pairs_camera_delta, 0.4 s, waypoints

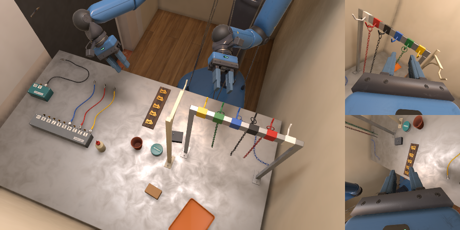R -206 -200 1045, 54 66 52, -84 33 44, 36. L 171 -92 853, -6 92 -39, -96 -15 -23, 36. Base. Camera 1119, 0 -46 -89

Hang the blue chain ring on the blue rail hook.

R: position x=+0 y=+0 z=+0 rotation rx=+0.0 ry=+0.0 rz=+0.0 | L: position x=+58 y=-14 z=+142 rotation rx=+22.2 ry=+3.1 rz=-6.9 | base forward=+0 left=+0 turn_left=+0.0
